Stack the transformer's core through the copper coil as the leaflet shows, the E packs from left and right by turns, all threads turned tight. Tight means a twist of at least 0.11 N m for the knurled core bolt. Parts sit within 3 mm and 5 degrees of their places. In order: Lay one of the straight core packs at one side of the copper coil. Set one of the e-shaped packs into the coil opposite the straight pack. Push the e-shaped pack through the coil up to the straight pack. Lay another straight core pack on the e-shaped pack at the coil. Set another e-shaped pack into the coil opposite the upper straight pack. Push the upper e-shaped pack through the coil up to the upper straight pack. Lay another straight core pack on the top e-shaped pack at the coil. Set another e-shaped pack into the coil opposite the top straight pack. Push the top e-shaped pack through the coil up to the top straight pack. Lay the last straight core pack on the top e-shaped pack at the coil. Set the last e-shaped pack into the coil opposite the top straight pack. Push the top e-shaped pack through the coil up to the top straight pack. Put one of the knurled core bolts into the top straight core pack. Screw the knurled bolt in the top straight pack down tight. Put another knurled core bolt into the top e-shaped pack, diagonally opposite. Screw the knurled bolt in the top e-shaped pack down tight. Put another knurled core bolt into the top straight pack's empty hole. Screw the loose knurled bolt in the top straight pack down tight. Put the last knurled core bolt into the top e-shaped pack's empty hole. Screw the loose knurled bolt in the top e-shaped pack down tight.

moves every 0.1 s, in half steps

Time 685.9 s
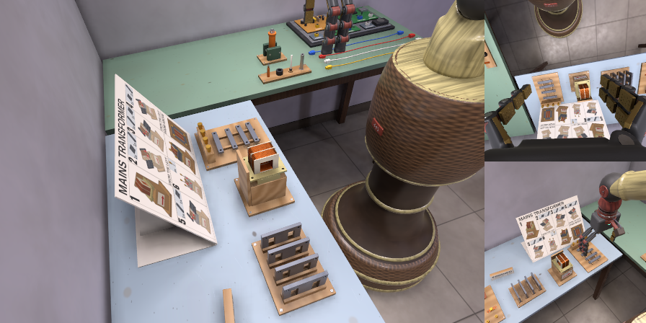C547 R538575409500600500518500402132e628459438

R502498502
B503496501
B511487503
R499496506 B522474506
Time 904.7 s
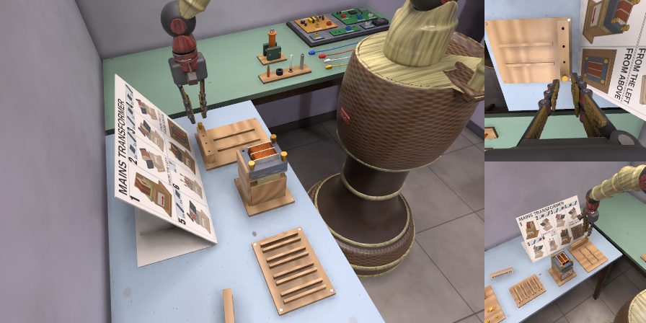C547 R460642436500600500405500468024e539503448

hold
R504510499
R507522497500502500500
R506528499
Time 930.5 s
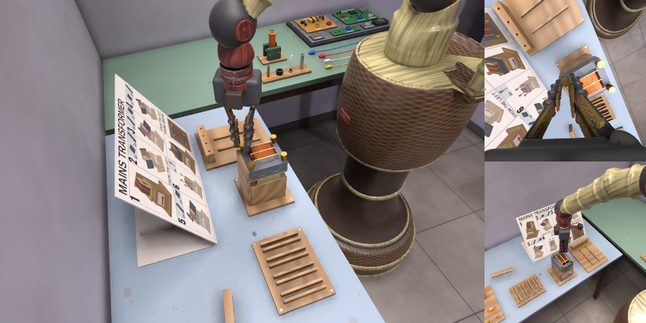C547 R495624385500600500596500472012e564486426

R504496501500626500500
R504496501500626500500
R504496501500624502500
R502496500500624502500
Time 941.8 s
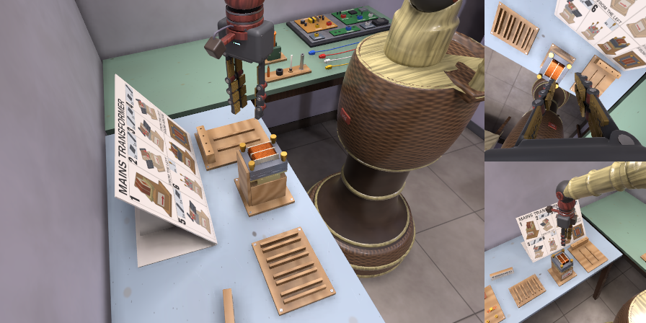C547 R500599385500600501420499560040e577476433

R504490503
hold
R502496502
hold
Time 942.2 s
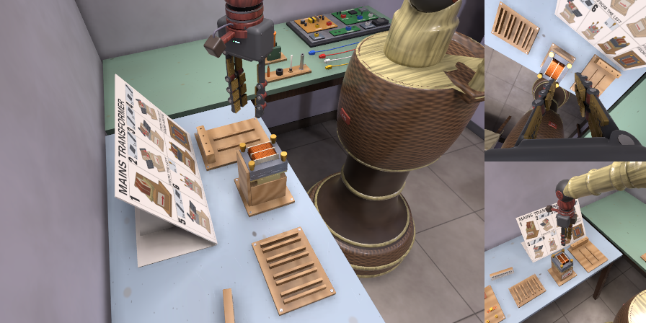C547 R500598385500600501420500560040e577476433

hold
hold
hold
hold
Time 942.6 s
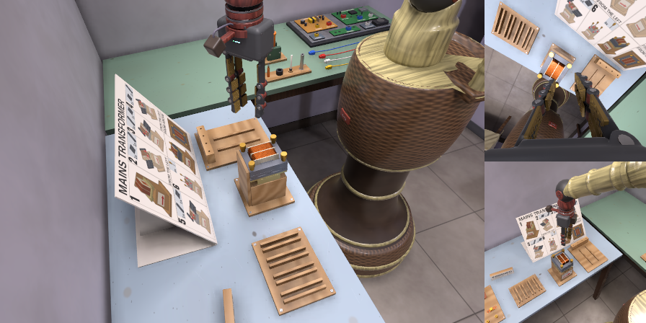C547 R500598385500600501420500560040e577476433

hold
hold
hold
hold
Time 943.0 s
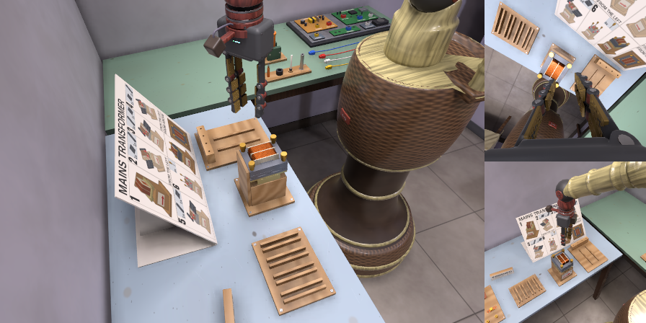C547 R500598385500600501420500560040e577476433

done
